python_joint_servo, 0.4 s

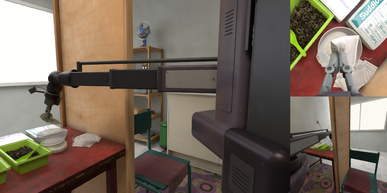R joints -63 177 180 -1 -66 153, 471 815 181, 20 36 -91, 98 -5 19, 2. Torso joints 578. Camera -438 463 375, 98 -15 -12, -16 -99 -1
arm.servo_j([-1.096, 0.177, 0.180, -0.013, -1.148, 2.679])
arm.gripper.move(0.002)
torso.move(0.578)

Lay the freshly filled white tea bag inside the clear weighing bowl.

arm.gripper.move(0.000)
torso.move(0.530)
